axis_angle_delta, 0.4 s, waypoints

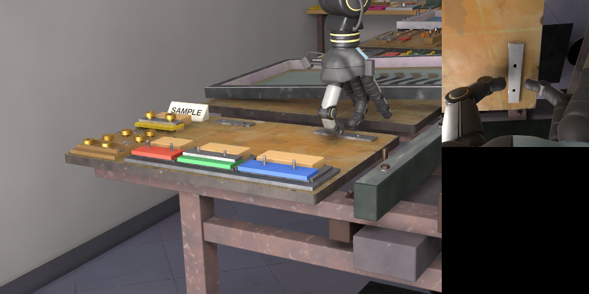R 881 114 16, 0 1 -100, 81 59 0, 33, tips 0 -29 158, 30 124 157, 0 27 160, -30 123 159. Base. Camera 295 -1281 431, 21 94 -28, 97 -24 -6

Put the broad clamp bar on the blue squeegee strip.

position: 0.0 -0.1 -1.6; gripper: 3.3; thumb: 0.0 0.0 0.0; index: 0.0 0.0 0.0; middle: 0.0 0.0 0.0; ring: 0.0 0.2 -0.2
base: 0.0 0.0 0.0
